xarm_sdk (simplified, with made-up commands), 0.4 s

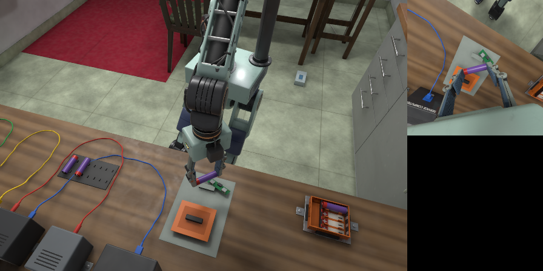R 481 196 963, 1 0 -100, -82 57 -1, 64. Base. Camera 807 365 1582, -55 -30 -78, -48 88 1
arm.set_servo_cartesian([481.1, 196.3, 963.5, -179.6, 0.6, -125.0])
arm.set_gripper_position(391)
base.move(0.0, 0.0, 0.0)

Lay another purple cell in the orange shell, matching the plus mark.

arm.set_servo_cartesian([447.0, 306.4, 962.8, -180.1, 0.5, -137.5])
arm.set_gripper_position(337)
base.move(0.0, -0.1, 0.0)
